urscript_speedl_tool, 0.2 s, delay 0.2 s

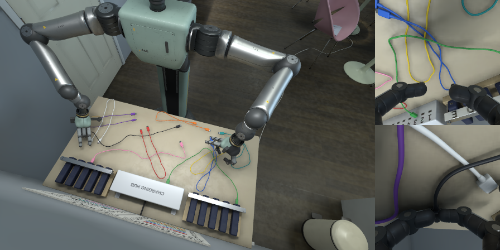R -577 958 423, -28 87 -40, 47 -23 -85, 2, tips 0 -12 128, 23 83 143, 0 8 130, -23 84 142. L 210 828 258, -20 97 -15, 58 -1 -81, 25, tips 0 23 129, 23 -103 129, 0 -20 131, -23 -103 129. Base. Camera 966, 4 89 46, 100 -5 0

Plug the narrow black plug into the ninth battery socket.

speedl(in_tool([-0.003, 0.002, -0.005, 0.00, 0.00, 0.00]), a=5) # right
rq_move(255) # right
set_thumb([0.000, 0.000, 0.000]) # right
set_index([0.000, -0.006, 0.002]) # right
set_middle([0.000, 0.000, 0.000]) # right
set_ring([0.000, -0.007, 0.004]) # right
speedl(in_tool([0.000, 0.000, 0.000, 0.00, 0.00, 0.00]), a=5) # left
rq_move(204) # left
set_thumb([0.000, 0.000, 0.000]) # left
set_index([0.000, 0.000, 0.000]) # left
set_middle([0.000, 0.000, 0.000]) # left
set_ring([0.000, 0.000, 0.000]) # left
set_base([0.000, 0.000, 0.00])
